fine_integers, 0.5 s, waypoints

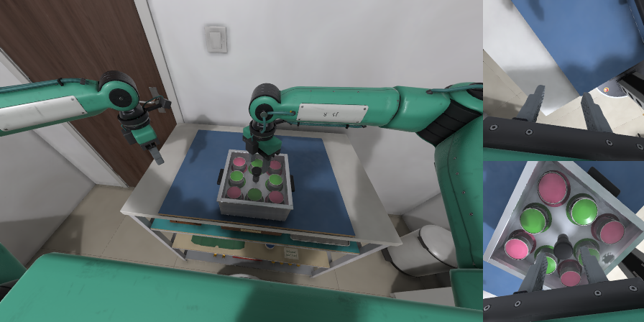R 486 -6 172, -1 0 -100, -71 -70 1, 50. L 469 327 194, 0 -1 -100, -71 -71 0, 56. Base. Camera 134 11 566, 67 7 -74, 11 -99 0
48650,-608,17232,28933,-12135,-114,5018,46872,32664,19356,28946,-12035,81,5579,0,0,0

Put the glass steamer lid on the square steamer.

47375,-7857,23630,28972,-12060,-101,5018,46859,32654,19375,28956,-12037,76,5579,-13,16,4
